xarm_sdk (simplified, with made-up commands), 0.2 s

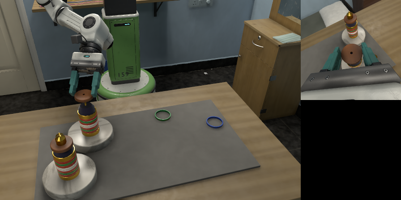R 748 -214 195, 77 -26 -58, -32 -95 0, 56. Base. Camera 1478 -161 669, -79 17 -58, 21 98 -1
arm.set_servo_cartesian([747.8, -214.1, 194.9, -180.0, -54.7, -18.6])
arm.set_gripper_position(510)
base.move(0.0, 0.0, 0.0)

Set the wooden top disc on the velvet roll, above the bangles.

arm.set_servo_cartesian([747.9, -214.1, 192.0, -180.0, -54.7, -18.6])
arm.set_gripper_position(420)
base.move(0.1, 0.0, 0.0)
